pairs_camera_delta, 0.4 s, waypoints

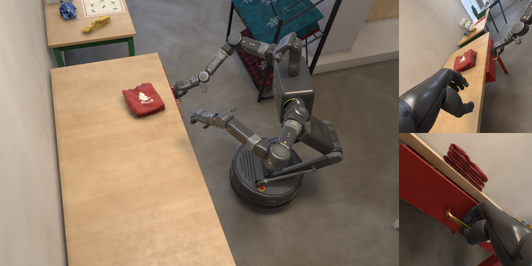R -149 -234 2338, -51 64 57, -80 -12 -58, 0, tips 15 40 122, 22 48 122, 5 49 121, -12 51 120, -27 55 109. L 8 -51 1890, -24 47 85, 71 68 -17, 40, tips 15 -20 124, 21 -74 125, 4 -74 125, -13 -75 122, -28 -77 109. Base. Camera 2383, 6 -62 -78

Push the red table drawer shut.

R: position x=-11 y=-3 z=-8 rotation rx=+0.0 ry=+0.1 rz=+0.2 thumb thumb_x=+5 thumb_y=+30 thumb_z=-16 index index_x=-2 index_y=-8 index_z=-5 middle middle_x=+0 middle_y=+0 middle_z=+1 ring ring_x=+0 ring_y=-1 ring_z=+0 little little_x=+0 little_y=-1 little_z=-1 | L: position x=+0 y=+0 z=+0 grip=+1 thumb thumb_x=+0 thumb_y=+0 thumb_z=+0 index index_x=+0 index_y=+0 index_z=+0 middle middle_x=+0 middle_y=+0 middle_z=+0 ring ring_x=+0 ring_y=+0 ring_z=+0 little little_x=+0 little_y=+0 little_z=+0 | base forward=+0 left=+0 turn_left=+0.0
